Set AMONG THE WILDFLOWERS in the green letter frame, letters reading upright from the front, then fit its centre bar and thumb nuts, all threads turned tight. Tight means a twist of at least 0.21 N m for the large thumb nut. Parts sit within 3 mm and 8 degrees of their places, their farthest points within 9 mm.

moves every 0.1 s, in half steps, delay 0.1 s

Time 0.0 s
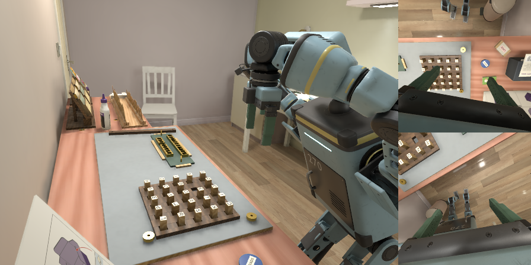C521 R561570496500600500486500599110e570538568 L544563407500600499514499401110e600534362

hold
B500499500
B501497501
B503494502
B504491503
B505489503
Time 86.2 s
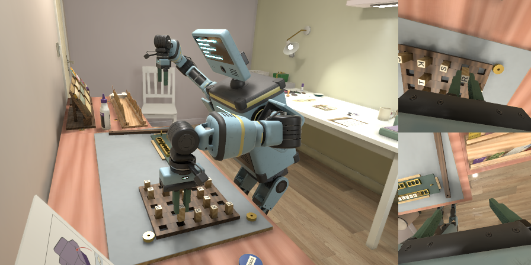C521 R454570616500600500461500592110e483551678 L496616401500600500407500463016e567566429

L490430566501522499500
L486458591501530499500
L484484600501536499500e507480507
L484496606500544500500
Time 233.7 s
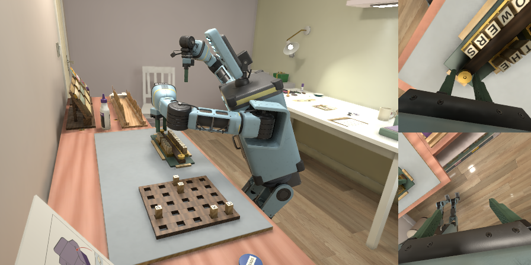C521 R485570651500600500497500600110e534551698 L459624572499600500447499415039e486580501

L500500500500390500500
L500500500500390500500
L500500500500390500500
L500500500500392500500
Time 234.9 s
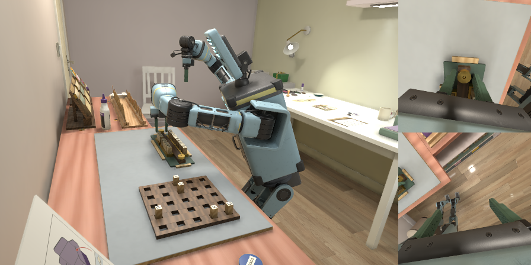C521 R485570651500600500497500600110e534551698 L459624572500600500594500533039e486577501

L500500500500390500500
L500500500499390501500
L500500500499392501500
L500500500500392500500e503484500
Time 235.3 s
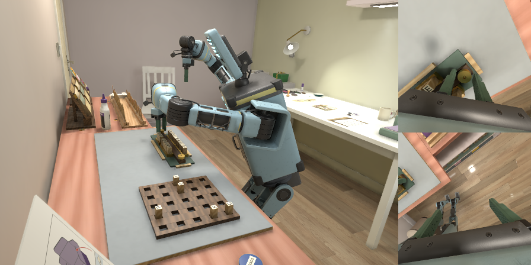C521 R485570651500600500497500600110e534551698 L459624572499600499539501592039e486576501

L500500500500390500500
L499500499500392500500
L500502500500392500500
L500498500500390500500
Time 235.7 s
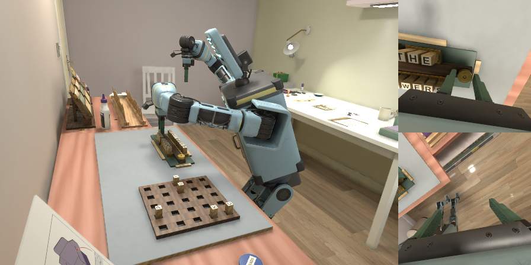C521 R485570651500600500497500600110e535551698 L459624572500600500460500592039e487573501

L500498500500392500500
L500500500500392500500
L500500500500392500500
L500500500500398500500
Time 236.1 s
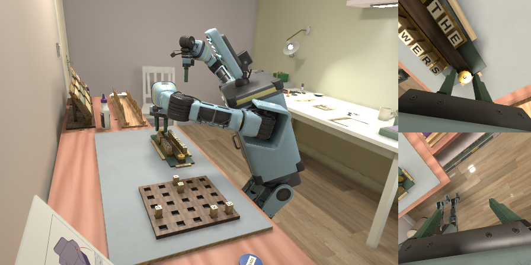C521 R485570651500600500497500600110e534551698 L459624572500600500406500533039e487571501

L500500500500436500500
hold
hold
L500500500500500500461
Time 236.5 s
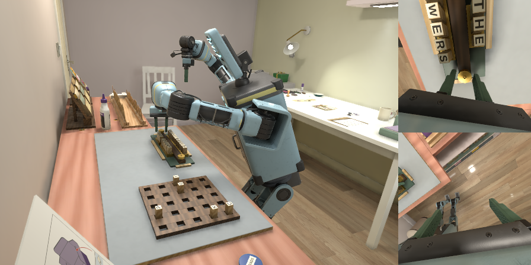C521 R485570651500600500497500600110e535551698 L459624572500600500400500495039e487570501

hold
hold
hold
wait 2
L500500500500546500500
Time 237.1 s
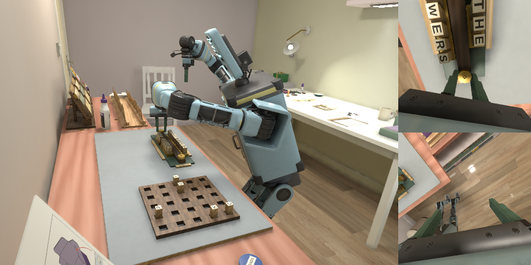C521 R485570651500600500497500600110e535551698 L459624572500600500400500495029e487570501

L500500500500592500500
L500500500500606500500
L500500500500608500500
L500500500500610500500
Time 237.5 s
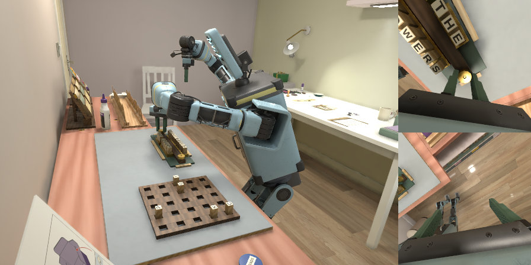C521 R485570651500600500497500600110e535551698 L459624572500600500407500538029e487572501

L500500500500610500500
L500502500500608500500
L500502500500608500500
L500502500500610500500
